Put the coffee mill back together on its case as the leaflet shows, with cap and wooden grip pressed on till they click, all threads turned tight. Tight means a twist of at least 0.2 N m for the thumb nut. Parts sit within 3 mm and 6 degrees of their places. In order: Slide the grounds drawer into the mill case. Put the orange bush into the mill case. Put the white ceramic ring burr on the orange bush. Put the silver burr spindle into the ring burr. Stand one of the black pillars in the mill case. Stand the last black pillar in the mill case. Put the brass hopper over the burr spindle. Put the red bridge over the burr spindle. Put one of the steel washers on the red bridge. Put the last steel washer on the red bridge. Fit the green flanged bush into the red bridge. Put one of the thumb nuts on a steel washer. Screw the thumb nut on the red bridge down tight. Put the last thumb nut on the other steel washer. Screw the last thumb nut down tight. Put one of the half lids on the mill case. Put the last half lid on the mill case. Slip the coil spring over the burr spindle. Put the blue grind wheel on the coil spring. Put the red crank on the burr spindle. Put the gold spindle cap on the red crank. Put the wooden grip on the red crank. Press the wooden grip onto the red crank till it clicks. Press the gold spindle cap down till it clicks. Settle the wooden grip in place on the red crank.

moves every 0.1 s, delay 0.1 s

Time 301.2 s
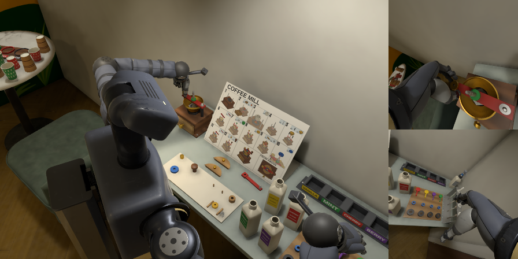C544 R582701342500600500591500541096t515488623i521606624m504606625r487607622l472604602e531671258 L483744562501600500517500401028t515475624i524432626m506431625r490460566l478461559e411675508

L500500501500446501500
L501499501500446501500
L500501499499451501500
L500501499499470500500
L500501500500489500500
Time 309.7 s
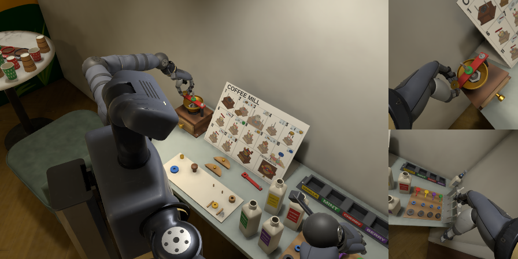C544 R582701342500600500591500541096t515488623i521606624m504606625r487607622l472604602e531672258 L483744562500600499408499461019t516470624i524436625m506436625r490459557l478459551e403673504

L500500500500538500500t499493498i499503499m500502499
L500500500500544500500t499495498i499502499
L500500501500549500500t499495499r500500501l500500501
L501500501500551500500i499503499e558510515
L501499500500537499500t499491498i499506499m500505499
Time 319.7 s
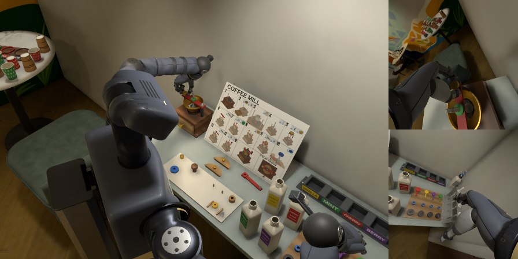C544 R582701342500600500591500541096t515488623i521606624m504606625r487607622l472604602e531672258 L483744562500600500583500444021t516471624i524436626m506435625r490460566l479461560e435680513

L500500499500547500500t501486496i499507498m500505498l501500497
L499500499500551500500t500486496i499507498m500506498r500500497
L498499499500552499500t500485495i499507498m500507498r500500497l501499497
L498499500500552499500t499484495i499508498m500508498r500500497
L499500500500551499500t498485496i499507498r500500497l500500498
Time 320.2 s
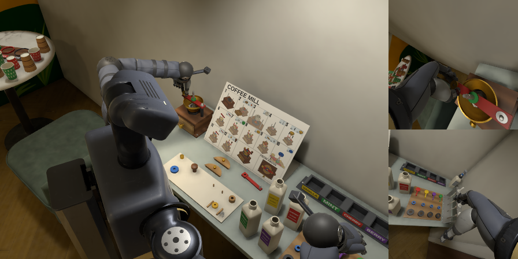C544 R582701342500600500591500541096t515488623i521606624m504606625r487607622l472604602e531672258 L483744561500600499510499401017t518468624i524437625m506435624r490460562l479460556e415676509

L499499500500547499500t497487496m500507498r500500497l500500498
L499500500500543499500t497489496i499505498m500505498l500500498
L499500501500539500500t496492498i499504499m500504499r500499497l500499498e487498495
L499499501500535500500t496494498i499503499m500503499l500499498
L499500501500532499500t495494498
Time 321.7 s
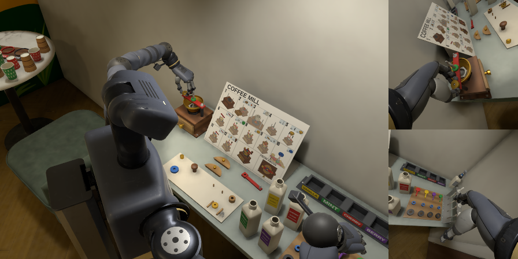C544 R582701342500600500591500541096t515488623i521606624m504606625r487607622l472604602e531672258 L483744562501600500414501551019t515470624i524436626m506436625r490457556l478458551e424678511

Lm500501499
Li499505499m500501500
Lt498491498i499505499
hold
Lt499494499i499504499
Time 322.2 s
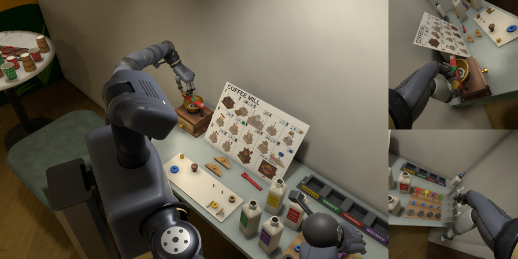C544 R582701342500600500591500541096t515488623i521606624m504606625r487607622l472604602e531672258 L483744562501600500418501557019t514470624i524436626m506436625r490457556l478458551e429679512

Lt500499500i500501500m500500499
Lt500501500i500499500m500499500
Lt500502500i500497500m500497500
Lt499502499m500497500
hold
Li500499500
Lt500501500i500498499r500501502l500501501
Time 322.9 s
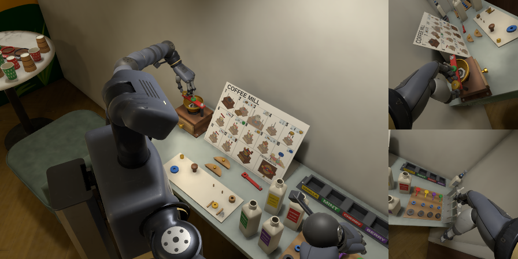C544 R582701342500600500591500541096t515488623i521606624m504606625r487607622l472604602e531672258 L483744562500600500418501557025t514473624i524433626m506433624r490457556l478458551e429679512

L500500500500498501500t501501501i500499500m500499501r500503503l500501504
L500500500500491501500r500502506l500501503
L499500500500480500500r500501504l501501506
L499500499500465500500
L499500499500455500500r500500502
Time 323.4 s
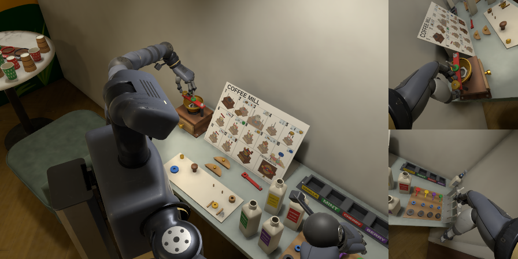C544 R582701342500600500591500541096t515488623i521606624m504606625r487607622l472604602e531672258 L483745562499600500408499539028t515474624i524432626m506432625r490460561l479460556e424678511

L499499499500455499500t500501500l500500502
L500499499501458499500r500500502
L501500499501462500500r500500502
L502500499500466500500r500500502
L501499500500468499500r500500502e489497496
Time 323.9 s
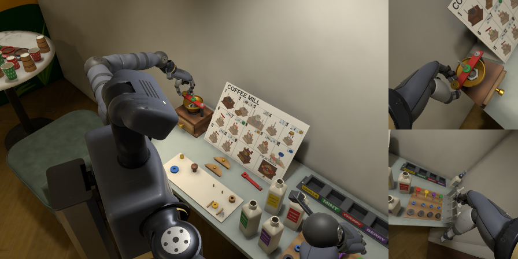C544 R582701342500600500591500541096t515488623i521606624m504606625r487607622l472604602e531672258 L483745562499600500407499464028t515475624i524432626m506432625r490460564l479460559e404673505

L501499500500469499500
L500500499500469500500
L500501499500468501500
L501500501500467500500
L501499501500462500500
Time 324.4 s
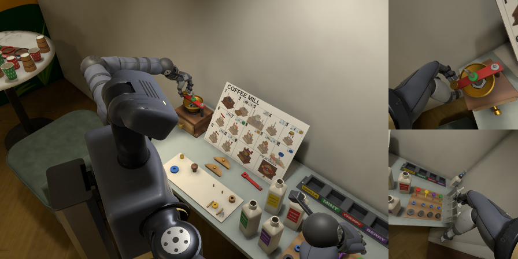C544 R582701342500600500591500541096t515488623i521606624m504606625r487607622l472604602e531672258 L483745561499600499442499419028t515475624i524432626m506432625r490460566l479460559e402672503

L501500501500456500500
L500500501501465500500
L500500501501483500500
hold
hold
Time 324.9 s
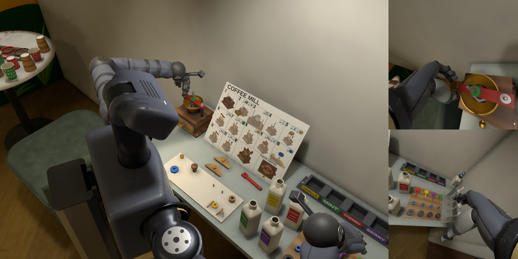C544 R582701342500600500591500541096t515488623i521606624m504606625r487607622l472604602e531672258 L483744562500600500491500400028t515475624i524432626m506432625r490460566l479460559e408674506

hold
hold
hold
L500500499
hold
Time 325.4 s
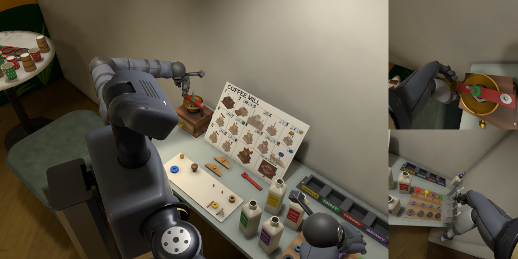C544 R582701342500600500591500541096t515488623i521606624m504606625r487607622l472604602e531672258 L483744562500600500490500400028t515475624i524432626m506432625r490460566l479460559e408674507

hold
hold
Lt500499500i499502500m500501500
Lt500494500i499506500m500505500
Li500506500m500505500
Lt500495500i500506500m500505500
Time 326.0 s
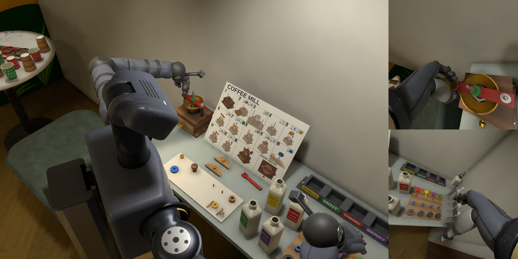C544 R582701342500600500591500541096t515488623i521606624m504606625r487607622l472604602e531672258 L483744562500600500490500400022t515472625i523435626m506434626r490460566l479460559e408674507

Lt500499499i500502499m500502499
Lt502485495i499508497m500508496r500500499l500500499
Lt503472489i498514495m499514494r500500497l500500497
Lt504465484i497518493m499517492l501500497
Lr500500497
L500499500500505500500t504466485i497518493r500500497l501499498
L500499500500513500500l500500498
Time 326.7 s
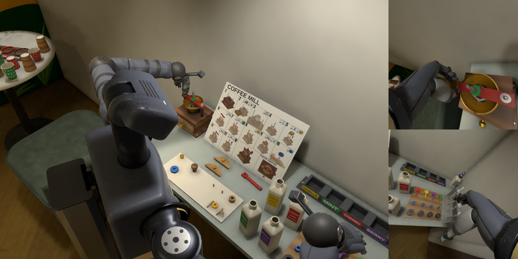C544 R582701342500600500591500541096t515488623i521606624m504606625r487607622l472604602e531672258 L483745562500600500490500401016t515469624i524438625m506437625r491460562l479460556e408674507

L500499500500518500500r499500497l500500498
L500499500500520500500r499500497l500500498
L500499500500520500500
L500499500500520499500t500467485r500499498l500499498
L500499500500520499500e492500497
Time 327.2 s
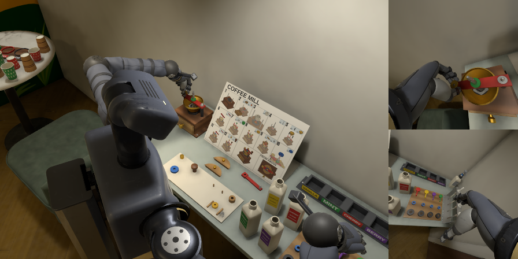C544 R582701342500600500591500541096t515488623i521606624m504606625r487607622l472604602e531672258 L483745561500600500458500409015t519468624i525439625m506437625r490460558l479460553e404672505

L499499500500520500500
L500499500500520500500t496468485m500516493r500499499l500499499
L500500500500520500500
L499499500500515500500
Lt492468485i496515494r500499499l500500499
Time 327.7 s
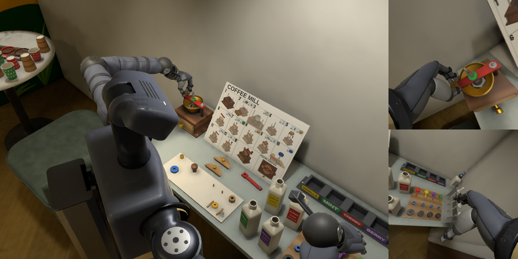C544 R582701342500600500591500541096t515488623i521606624m504606625r487607622l472604602e531672258 L483745561500600500429500430012t522466623i525442624m506437625r490458557l478458551e402672503

Lt492470486i497511496m499517492
hold
Lt495471486i498509496m499516492
Lt495485495i499505498m500508497
Lt500501500i500500499m501500500
Lt500502500i500499500m500499500
L497500502t499502500i500498500m500498500
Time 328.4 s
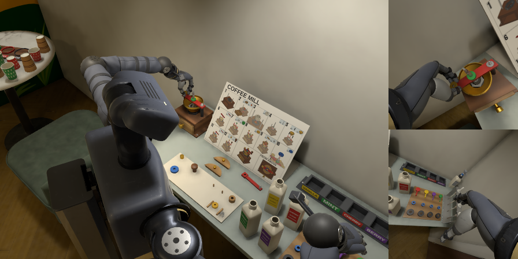C544 R582701342500600500591500541096t515488623i521606624m504606625r487607622l472604602e531672258 L484744561500600500426500432014t522468624i524442624m507436625r490458556l478458551e401672503

Lt499503500i500497500m500497500
Lt496507500i500492500m500493500r500501502l501501502
Lt493508500i500490500m500495500r500501504l501502505
Li499490501m499498500l500501504
Lt496502501i499496501r500501506l501502504
